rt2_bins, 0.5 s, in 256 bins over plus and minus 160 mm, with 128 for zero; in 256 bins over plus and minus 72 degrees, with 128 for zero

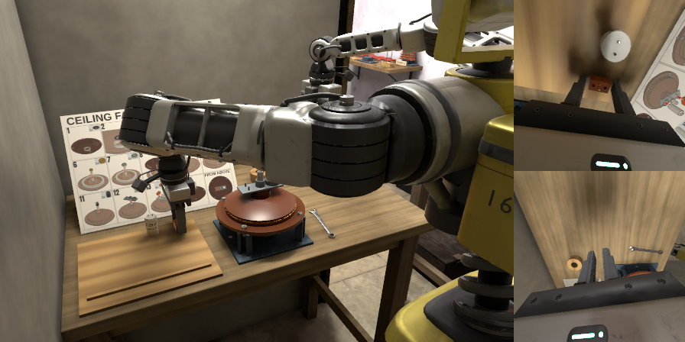R 580 -150 198, 1 0 -100, -99 -10 -1, 14. L 549 289 24, 0 0 -100, 100 -7 0, 46. Base. Camera -254 493 542, 80 -42 -42, -47 -88 -1

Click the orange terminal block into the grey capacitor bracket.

0 128 128 128 128 128 128 223 128 128 127 128 128 128 201 128 128 128
